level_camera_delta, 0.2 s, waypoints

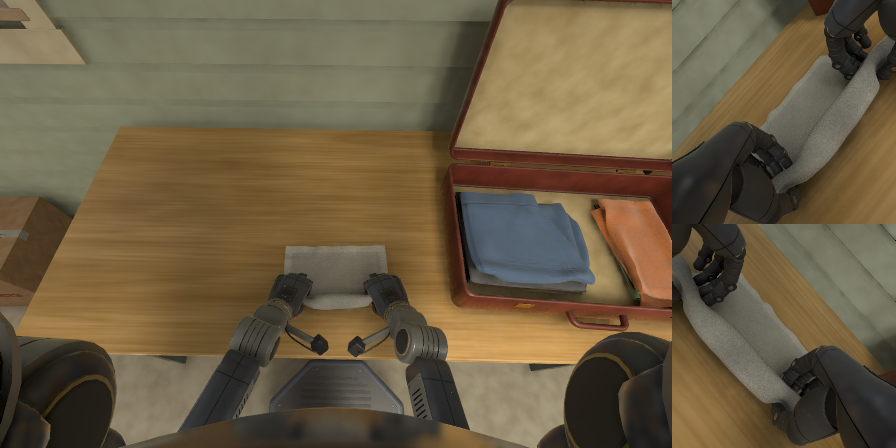R 93 743 217, 0 99 14, -30 -13 95, 12, tips 16 39 121, 21 65 125, 4 68 124, -12 66 122, -28 68 109. L -82 741 218, 0 99 12, -31 11 -94, 22, tips 16 -29 124, 21 -66 125, 4 -67 125, -13 -64 121, -28 -66 109. Base. Head 1 60. Camera 1560, 0 87 50, 100 0 0

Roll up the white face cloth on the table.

R500500500500500500494t500503499i500497499m500497500r500497500l500497500 L500500498501500500484t501490497i500506498m500504499r500502500l500502500 B500500500 E500499
